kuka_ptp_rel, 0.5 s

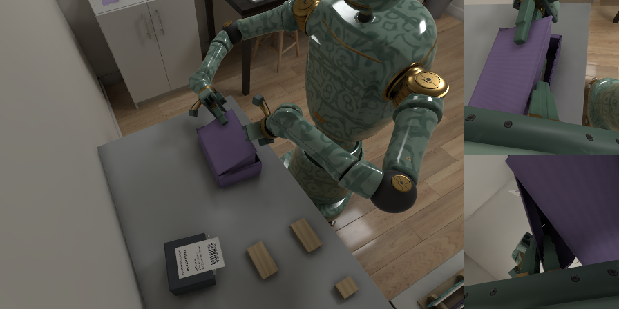R joints 70 45 -73 90 -33 54 2, 535 -59 100, 2 100 -3, -39 -2 -92, 8. L joints 96 39 -85 117 -118 65 -34, 494 21 92, 23 -58 -79, -96 1 -28, 0. Torso joints 240. Base. Camera 781 512 799, -24 -52 -82, -89 46 -3

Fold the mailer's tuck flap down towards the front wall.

R: PTP_REL {A1 -1.70, A2 -0.02, A3 1.01, A4 0.41, A5 -0.47, A6 -0.60, A7 -3.85}
R: GRIP(0.0)
L: PTP_REL {A1 -0.59, A2 -0.39, A3 -0.22, A4 -1.13, A5 1.57, A6 0.37, A7 -0.92}
L: GRIP(0.2)
